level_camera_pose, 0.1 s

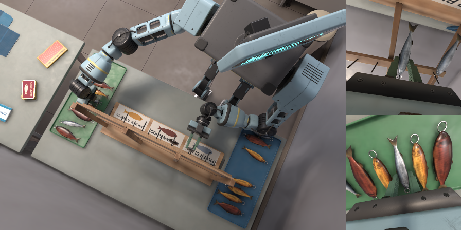R -432 1428 357, 1 100 0, 46 -1 89, 26. L 91 1303 86, -43 1 -90, 90 -1 -43, 25. Base. Camera 1447, 0 98 19, 100 0 0
R392857339501600500546499589026 L523826271457501410590499457025 B500500500

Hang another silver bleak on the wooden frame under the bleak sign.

R392857339500600500546499589023 L522826269457501410590499457023
